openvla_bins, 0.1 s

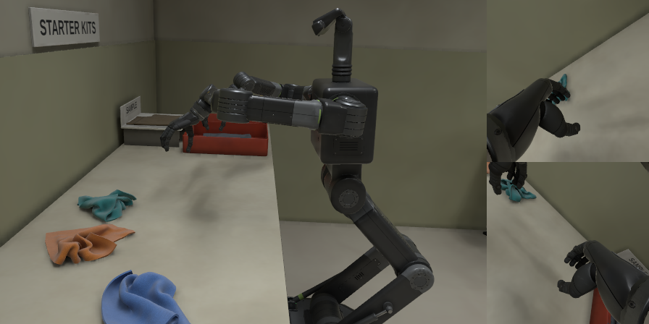R -122 -145 1836, -12 95 28, -98 -8 -15, 40, tips 15 19 124, 21 74 125, 4 74 125, -13 75 122, -28 77 109. L -235 -52 1585, -12 95 27, 98 7 17, 60, tips 15 -10 125, 21 -84 126, 5 -85 125, -12 -84 122, -27 -87 109. Base. Camera 602, 4 -96 -29

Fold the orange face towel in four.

128 128 127 128 128 128 106 128 128 128 128 128 128 128 128 128 128 128 128 128 128 128 128 128 127 128 128 128 159 128 128 128 128 128 128 128 128 128 128 128 128 128 128 128 128 150 129
